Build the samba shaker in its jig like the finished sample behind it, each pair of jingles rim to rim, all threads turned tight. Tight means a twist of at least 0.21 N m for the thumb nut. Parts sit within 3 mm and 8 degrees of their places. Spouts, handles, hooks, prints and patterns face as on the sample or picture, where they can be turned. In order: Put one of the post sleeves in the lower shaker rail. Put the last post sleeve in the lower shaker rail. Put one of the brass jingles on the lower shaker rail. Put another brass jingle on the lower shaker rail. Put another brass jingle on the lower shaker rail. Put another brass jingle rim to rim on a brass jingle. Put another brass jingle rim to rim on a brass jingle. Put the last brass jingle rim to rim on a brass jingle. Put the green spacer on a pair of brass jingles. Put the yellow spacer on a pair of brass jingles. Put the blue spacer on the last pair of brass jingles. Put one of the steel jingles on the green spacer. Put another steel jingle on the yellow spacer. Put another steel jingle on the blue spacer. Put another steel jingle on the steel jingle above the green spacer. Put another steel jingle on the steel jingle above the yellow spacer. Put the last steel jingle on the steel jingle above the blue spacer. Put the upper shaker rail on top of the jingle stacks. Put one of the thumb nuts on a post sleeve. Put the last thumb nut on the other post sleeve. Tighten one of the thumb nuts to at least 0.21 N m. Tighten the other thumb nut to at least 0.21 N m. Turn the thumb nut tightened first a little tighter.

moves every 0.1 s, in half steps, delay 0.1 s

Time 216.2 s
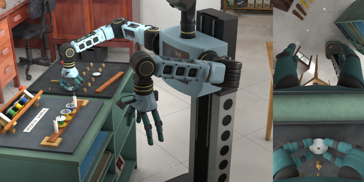C525 R408734749500600500402500521020t519482609i519518609m481519609r481482609e476660779 L502667531500600500449500586112t519566631i519434631m481434631r481566631e570633560

hold
R502490500
R502480500
R502464498
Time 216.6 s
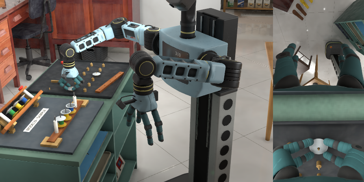C525 R408734749500600500402500521019t519482609i519518609m481519609r481482609e476660779 L502667531500600500449500586112t519566631i519434631m481434631r481566631e570633560

R502450491
R506440470
R507436445
R508438412
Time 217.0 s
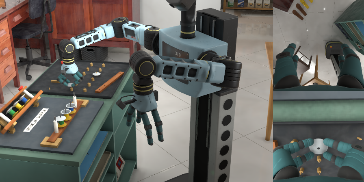C525 R408727747500600500402500521019t519482609i519518609m481519609r481482609e477659780 L502667531500600500449500586112t519566631i519434631m481434631r481566631e570633560

R509442388
R511442367e447480454 Le498500500
R515442354e441474441
R515440348
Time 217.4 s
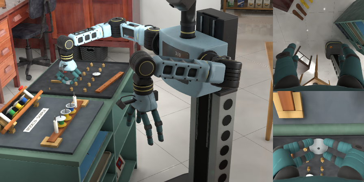C525 R410717730500600500402500521019t519482609i519518609m481519609r481482609e471657776 L502667531500600500449500586112t519566631i519434631m481434631r481566631e570633560

R515446346
R516460341
R515476337
R515490337e443480385
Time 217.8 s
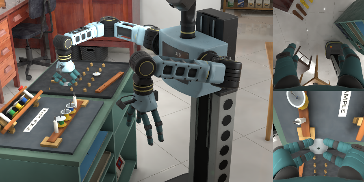C525 R412708704500600501402500521019t519482609i519518609m481519609r481482609e461653763 L502667531500600500449500586112t519566631i519434631m481434631r481566631e570633560

R514498342e453482381
R515504356
R513510375
R510522400
